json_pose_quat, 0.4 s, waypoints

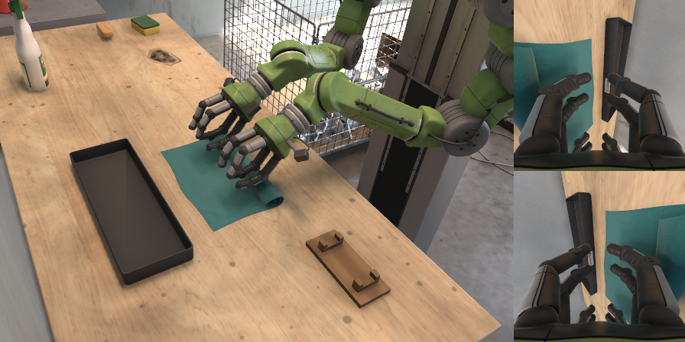R 538 -80 71, 84 0 -54, -54 0 -84, 22, tips 18 -19 147, 18 19 147, -18 25 148, -18 -19 147. L 538 68 72, 85 0 -53, 53 0 85, 23, tips 18 19 146, 18 -20 147, -18 -25 148, -18 19 146. Base. Camera 874 681 661, -41 -65 -64, -87 50 6
{"right": {"position": [0.538, -0.080, 0.071], "rotation": [0.341, -0.619, 0.621, -0.340], "gripper": 0.022, "thumb": [0.018, -0.019, 0.147], "index": [0.018, 0.019, 0.147], "middle": [-0.018, 0.025, 0.148], "ring": [-0.018, -0.019, 0.147]}, "left": {"position": [0.538, 0.068, 0.072], "rotation": [0.343, 0.619, 0.619, 0.341], "gripper": 0.023, "thumb": [0.018, 0.019, 0.146], "index": [0.018, -0.020, 0.147], "middle": [-0.018, -0.025, 0.148], "ring": [-0.018, 0.019, 0.146]}, "base": [0.000, 0.000, 0.000]}

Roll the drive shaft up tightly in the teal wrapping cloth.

{"right": {"position": [0.484, -0.072, 0.067], "rotation": [0.273, -0.652, 0.654, -0.271], "gripper": 0.023, "thumb": [0.018, -0.020, 0.146], "index": [0.018, 0.019, 0.146], "middle": [-0.018, 0.019, 0.147]}, "left": {"position": [0.484, 0.062, 0.068], "rotation": [0.274, 0.653, 0.652, 0.273], "thumb": [0.018, 0.020, 0.146], "index": [0.018, -0.019, 0.147], "middle": [-0.018, -0.019, 0.147]}}
